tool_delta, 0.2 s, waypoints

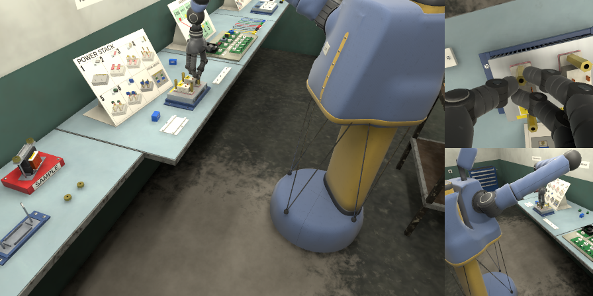R -101 652 1357, 1 100 0, -59 0 -81, 0, tips 0 -11 176, 15 14 179, -15 1 174. Base. Camera 1579, 2 63 77, 100 -3 0

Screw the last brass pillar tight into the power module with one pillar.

R500498500500500551501t500516492i500482492m500497498 B500500500
